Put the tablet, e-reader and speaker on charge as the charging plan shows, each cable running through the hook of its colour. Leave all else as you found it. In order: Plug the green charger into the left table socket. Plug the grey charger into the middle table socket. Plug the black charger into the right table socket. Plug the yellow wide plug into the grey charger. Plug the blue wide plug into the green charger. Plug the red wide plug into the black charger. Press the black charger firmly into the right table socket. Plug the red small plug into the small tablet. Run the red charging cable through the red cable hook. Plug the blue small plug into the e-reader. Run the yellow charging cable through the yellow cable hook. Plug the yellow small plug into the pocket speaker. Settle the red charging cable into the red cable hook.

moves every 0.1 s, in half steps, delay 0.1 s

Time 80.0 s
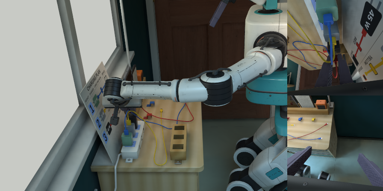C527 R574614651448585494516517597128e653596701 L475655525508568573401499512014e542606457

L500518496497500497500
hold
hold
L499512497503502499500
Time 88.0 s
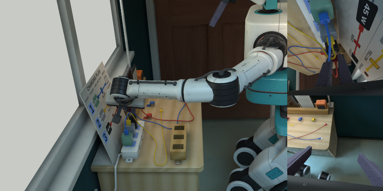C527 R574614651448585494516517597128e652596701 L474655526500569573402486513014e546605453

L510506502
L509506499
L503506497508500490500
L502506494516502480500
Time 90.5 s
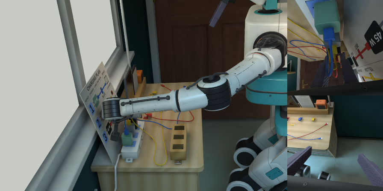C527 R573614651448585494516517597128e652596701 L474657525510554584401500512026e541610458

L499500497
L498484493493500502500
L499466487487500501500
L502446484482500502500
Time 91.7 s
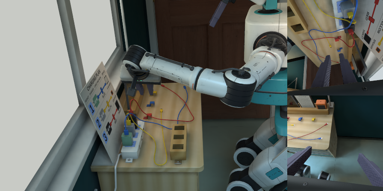C527 R574614651448585494516516597128e652596701 L493637526504574567402489519023e555603447

L521524585501538548500
L517524586501538548500
L515526585500538549500e482496514
L513526584499538549500e473492520
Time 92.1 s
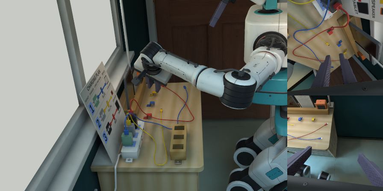C527 R573614651448585494516516597128e652596701 L499642545497575567422457545023e554604447

L512524586497538548500
L512524586494536549500
L512522586492536548500
L510522585492536548500
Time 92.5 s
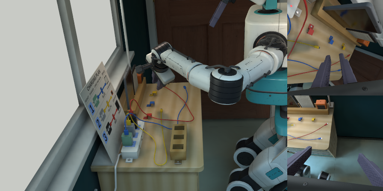C527 R573614651448585494516516597128e652596701 L502647563488574567459435564023e546602453

L508524586492536548500
L510524587492536548500e450496558
L510522587490536550500e451492563
L508522586490534550500e452496576
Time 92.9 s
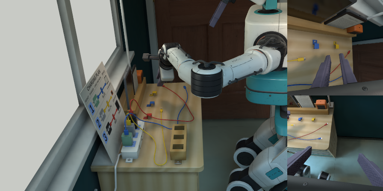C527 R573614651448585494516516597128e652596701 L504652583480572567504433574023e535602465

L508524586488534549500
L504522585486534548500
L503522587486532548500
L503526587485532550500
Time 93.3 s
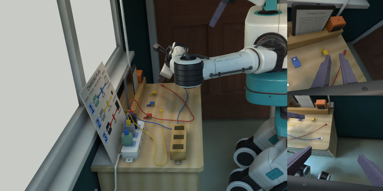C527 R573614651448585494516516597128e652597701 L506657602471569567548450572023e525602483

L504526585483532549500e476502598
L503524582482530547500e483498596
L502522574484526543500e491502591
L500518556488518532500e496504562
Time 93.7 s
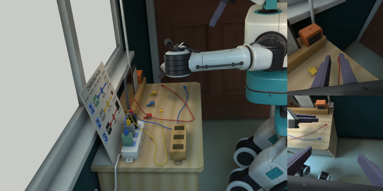C527 R573614651448585494516516597128e652596701 L508662622463564567578482560023e520602504

L499510536494512521500e500502540
L501506515498506512500
hold
hold
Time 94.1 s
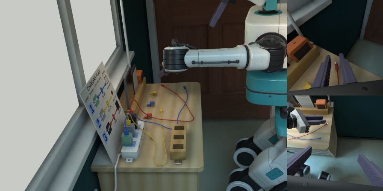C527 R574614651448585494516516597128e652597701 L508666630459561567585500552023e520603515

hold
L497520501
L497540503500496500500
L499548504
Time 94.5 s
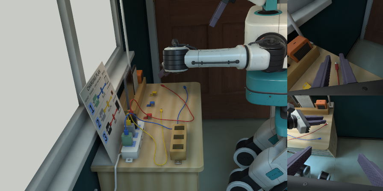C527 R574614651448585494516517597128e652597701 L508667631459561567585500552023e519604515

L497544501
L498538499
L500532500
L500518500
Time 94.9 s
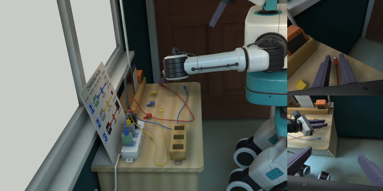C527 R573614651448585494516516597128e652597701 L508677631458561567585500553023e520612516

L500506500
hold
L500502500498500499476
hold
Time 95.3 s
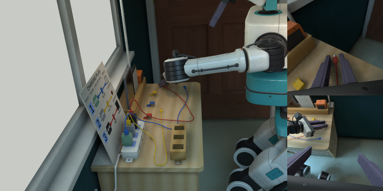C527 R573614651448585494516516597128e652597701 L508679631458561567585500553023e520614517

hold
hold
hold
hold
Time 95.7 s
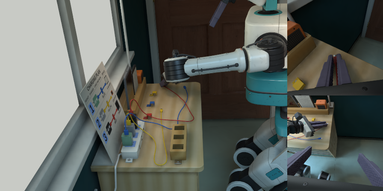C527 R574614651448585494516517597128e652597701 L508679631458562567585500553010e520613517

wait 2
L498484499e499480502
L498464495497502503500e498460499
L498448482485514511500
L496444466473524522500
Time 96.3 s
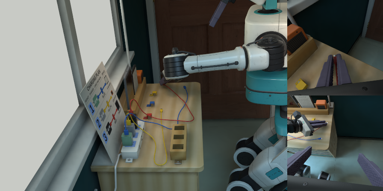C527 R573614651448585494516517597128e652596701 L508675631458562566585501553010e520609517

L496446456464530527500
L495454451461532528500
L493458450461534530500e524402492
L491458452458534531500
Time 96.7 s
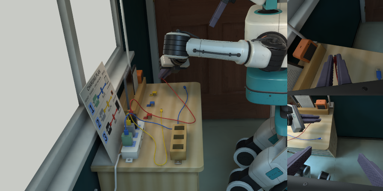C527 R573614651448585494516517597128e652596701 L507664621459569559591529530010e521589513

L493456450458534531500
L491456450459532529500
L489458449461532530500
L491458452461534530500
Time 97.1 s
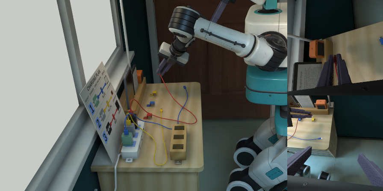C527 R573614651448585494516517597128e653596701 L505654610455575548584554494010e529570511

L489456451459534529500e539442487
L485458449457536529500e540448485
L481460448458536525500
L477462448458536520500e518484468
